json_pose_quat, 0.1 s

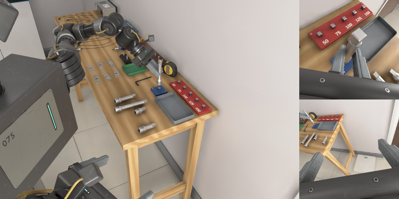R 420 -72 1091, 30 84 -46, 93 -36 -6, 110. L 299 581 906, 74 -9 -66, -11 -99 0, 16. Camera 558 -324 1525, -24 73 -64, 95 32 0
{"right": {"position": [0.420, -0.072, 1.091], "rotation": [0.315, -0.715, -0.468, -0.414], "gripper": 0.110}, "left": {"position": [0.299, 0.581, 0.906], "rotation": [0.024, 0.910, -0.052, 0.410], "gripper": 0.016}}

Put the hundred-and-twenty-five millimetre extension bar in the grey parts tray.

{"right": {"position": [0.420, -0.073, 1.091]}, "left": {"position": [0.301, 0.580, 0.908], "rotation": [0.035, 0.910, -0.032, 0.412], "gripper": 0.000}}
